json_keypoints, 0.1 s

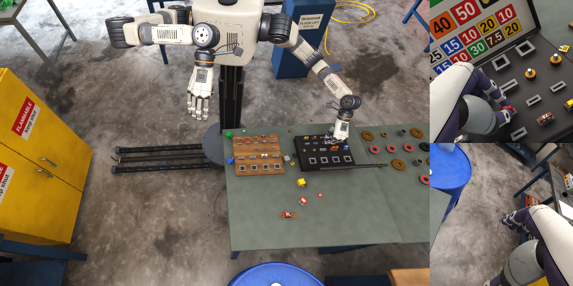R 520 18 1380, 0 0 -100, 100 0 0, 96, tips 15 -12 123, 21 106 124, 4 106 125, -13 107 122, -28 104 102. L 303 571 953, 4 -26 -97, -98 -18 1, 0, tips 15 -40 124, 18 -54 126, 7 -45 63, -10 -43 55, -22 -42 50. Base. Camera 1024 182 2019, -48 -14 -86, -22 98 -4
{"right": {"points": [520.1, 18.2, 1500.0, 462.2, 18.4, 1379.9, 578.2, 18.3, 1380.0], "thumb": [15.0, -12.0, 123.1], "index": [21.1, 105.6, 124.2], "middle": [4.0, 106.3, 125.3], "ring": [-12.5, 106.7, 121.6], "little": [-28.1, 104.4, 102.2]}, "left": {"points": [298.2, 601.9, 1069.1, 292.8, 569.3, 953.3, 312.5, 572.9, 953.1], "thumb": [15.5, -39.6, 123.9], "index": [18.3, -54.4, 125.7], "middle": [6.8, -45.1, 62.9], "ring": [-10.4, -42.7, 55.5], "little": [-22.0, -41.9, 50.5]}, "base": [0.0, 0.0, 0.000]}

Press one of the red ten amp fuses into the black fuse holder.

{"right": {"points": [520.6, 18.7, 1499.7, 462.6, 18.8, 1379.7, 578.6, 18.7, 1379.7]}, "left": {"points": [297.0, 600.9, 1059.9, 291.1, 568.2, 944.1, 310.8, 571.8, 943.8], "thumb": [17.6, -50.7, 119.9], "index": [19.1, -41.9, 120.7], "middle": [6.8, -45.2, 62.9], "ring": [-10.6, -43.0, 55.3], "little": [-21.5, -41.9, 50.4]}}
